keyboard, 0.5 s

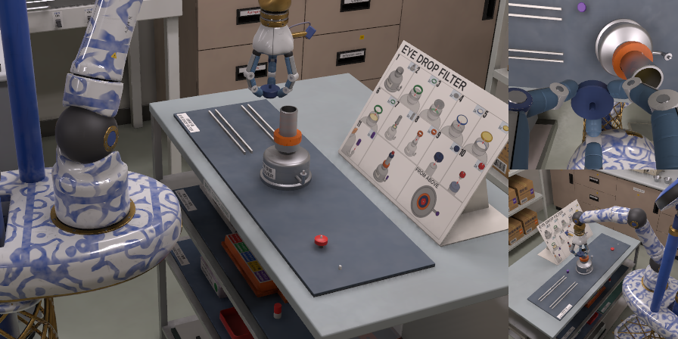R 54 746 1686, -1 100 1, -4 1 -100, 36, tips 0 -25 145, 21 12 146, -24 15 146. Base. Camera 949, 1 49 87, 100 -2 0

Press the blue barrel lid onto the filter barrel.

> d34 r19 s43 x15
